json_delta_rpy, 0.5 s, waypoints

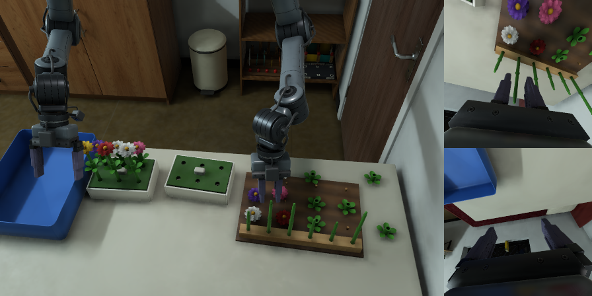R 450 -219 1041, 57 0 -82, 0 100 0, 94. L 398 308 933, 34 4 -94, -14 99 0, 30. Base. Camera 964 294 1787, -64 -12 -76, -12 99 -5

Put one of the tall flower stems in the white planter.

{"right": {"position": {"x": 0.3, "y": 0.0, "z": 0.1}}, "left": {"position": {"x": 35.5, "y": 4.1, "z": -6.2}}, "base": {"forward": -0.1, "left": 0.0, "turn_left": 0.0}}
